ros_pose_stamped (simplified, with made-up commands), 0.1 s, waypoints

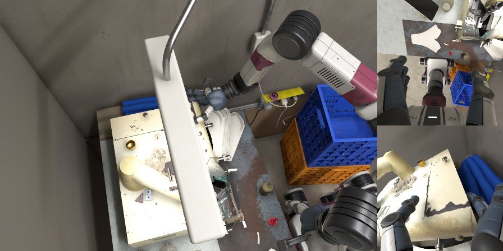R 592 -529 122, 93 14 -34, 0 -92 -38, 96, tips 0 -53 145, 23 103 129, 0 60 146, -23 103 129. L 461 -14 398, 0 0 -100, 0 -100 0, 126, tips 0 76 145, 23 -74 147, 0 -74 147, -23 -74 147. Camera 725 9 1106, -11 -44 -89, -97 24 0
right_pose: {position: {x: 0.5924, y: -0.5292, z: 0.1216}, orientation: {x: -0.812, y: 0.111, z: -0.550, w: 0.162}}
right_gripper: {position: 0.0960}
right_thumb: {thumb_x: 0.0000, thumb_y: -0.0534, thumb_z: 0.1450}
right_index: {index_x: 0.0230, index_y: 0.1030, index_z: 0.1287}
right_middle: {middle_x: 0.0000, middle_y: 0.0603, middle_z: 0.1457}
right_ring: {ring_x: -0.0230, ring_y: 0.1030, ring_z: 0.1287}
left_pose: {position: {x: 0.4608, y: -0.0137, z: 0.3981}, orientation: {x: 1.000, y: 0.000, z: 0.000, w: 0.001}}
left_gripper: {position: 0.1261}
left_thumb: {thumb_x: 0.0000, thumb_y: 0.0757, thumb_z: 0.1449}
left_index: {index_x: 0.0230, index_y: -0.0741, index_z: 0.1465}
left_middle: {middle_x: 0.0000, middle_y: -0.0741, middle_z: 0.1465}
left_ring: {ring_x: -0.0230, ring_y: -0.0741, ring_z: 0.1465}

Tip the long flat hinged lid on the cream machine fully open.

right_pose: {position: {x: 0.5929, y: -0.5250, z: 0.1341}, orientation: {x: -0.804, y: 0.133, z: -0.546, w: 0.196}}
right_gripper: {position: 0.0817}
right_thumb: {thumb_x: 0.0000, thumb_y: -0.0544, thumb_z: 0.1445}
right_index: {index_x: 0.0230, index_y: 0.1029, index_z: 0.1288}
right_middle: {middle_x: 0.0000, middle_y: 0.0401, middle_z: 0.1466}
right_ring: {ring_x: -0.0230, ring_y: 0.1029, ring_z: 0.1288}
left_pose: {position: {x: 0.4602, y: -0.0132, z: 0.3981}, orientation: {x: 1.000, y: 0.000, z: 0.001, w: 0.000}}
